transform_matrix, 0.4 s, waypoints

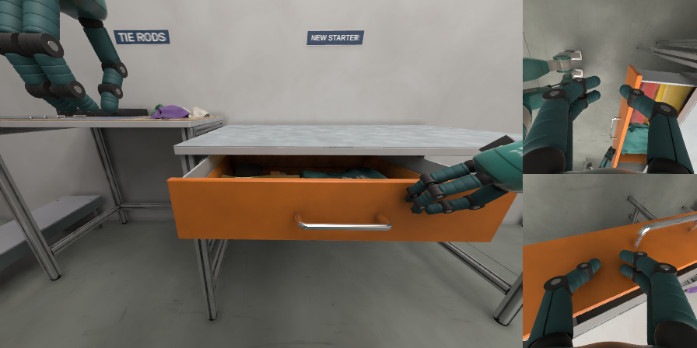R 459 -300 88, 49 37 -79, -11 93 36, 27, tips 0 -22 146, 12 21 147, -12 22 147. L 404 199 261, 0 0 -100, 100 3 0, 27, tips 0 23 145, 12 -22 147, -12 -21 147. Base. Head 0 20. Camera 182 0 250, 94 0 -34, 0 -100 0
right matrix: -0.862 -0.112 0.494 0.459 0.092 0.925 0.369 -0.300 -0.498 0.363 -0.787 0.088; gripper: 0.027; thumb: 0.000 -0.022 0.146; index: 0.012 0.021 0.147; middle: -0.012 0.022 0.147
left matrix: -0.033 0.999 0.001 0.404 0.999 0.033 0.002 0.199 0.002 0.001 -1.000 0.261; gripper: 0.027; thumb: 0.000 0.023 0.145; index: 0.012 -0.022 0.147; middle: -0.012 -0.021 0.147
base: 0.000 0.000 0.000
head: 0.001 0.349

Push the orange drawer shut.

right matrix: -0.833 -0.114 0.542 0.482 0.093 0.936 0.339 -0.299 -0.546 0.333 -0.769 0.088; index: 0.012 0.022 0.147; middle: -0.012 0.023 0.147
left thumb: 0.000 0.023 0.146
head: 0.001 0.348
